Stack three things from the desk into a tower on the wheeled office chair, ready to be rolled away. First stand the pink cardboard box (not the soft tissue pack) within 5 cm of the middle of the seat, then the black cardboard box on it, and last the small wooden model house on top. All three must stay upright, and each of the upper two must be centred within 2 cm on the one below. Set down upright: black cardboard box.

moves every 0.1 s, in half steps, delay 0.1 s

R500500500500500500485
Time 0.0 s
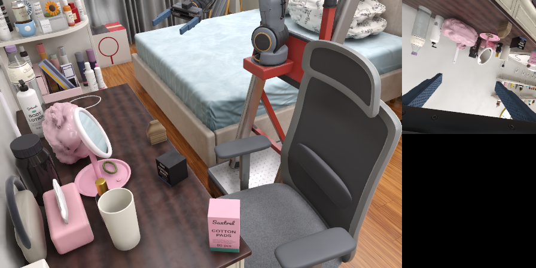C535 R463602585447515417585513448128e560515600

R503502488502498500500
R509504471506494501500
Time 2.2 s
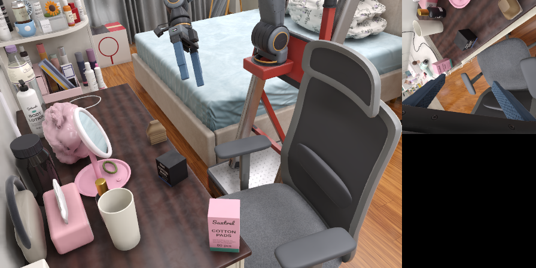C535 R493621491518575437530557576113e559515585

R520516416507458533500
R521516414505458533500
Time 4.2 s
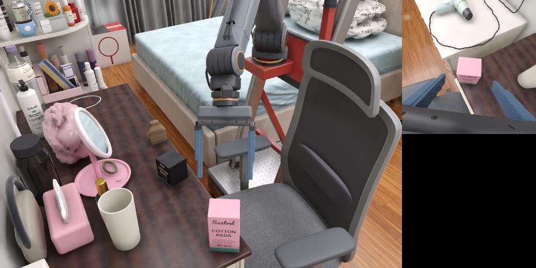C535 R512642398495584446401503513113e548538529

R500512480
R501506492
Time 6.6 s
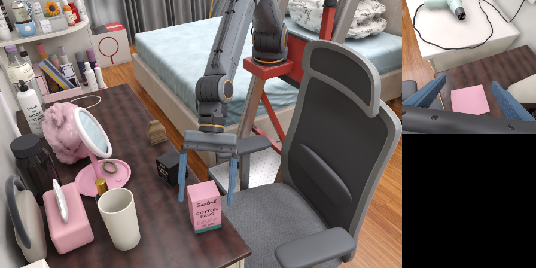C535 R499654391488579440401490507115e542548520

hold
R500508504502494498500
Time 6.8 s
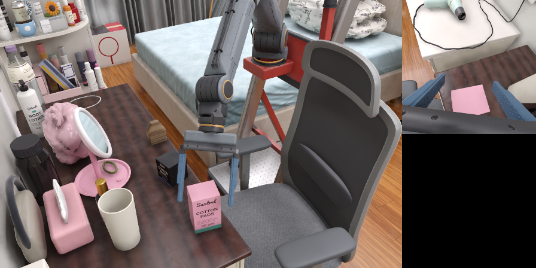C535 R499654391488579440401490507114e542548520

R499518508504486496500
R501526512507480495500
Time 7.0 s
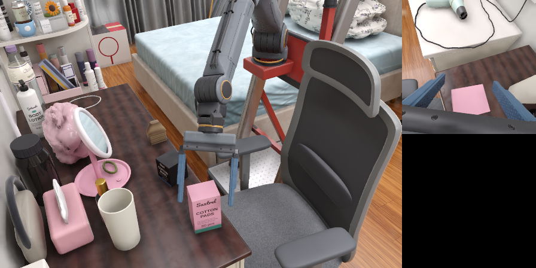C535 R499656391490580440401491504114e542548520

R503530512507476493500
R501532512505472492500
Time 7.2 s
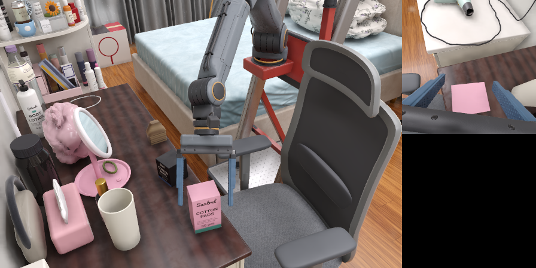C535 R500658392497581442400493496114e540549520

R501532512503472492500
R501532514501476492500
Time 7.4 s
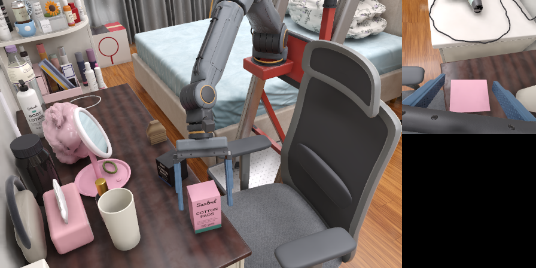C535 R500663394507582443401497483114e535553518

R501530514499480494500
R499532514496486496500
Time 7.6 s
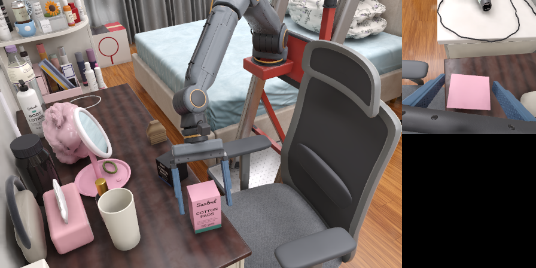C535 R500665395512582444403499477114e533554518

R497528512498492498460
R499520506500498498460
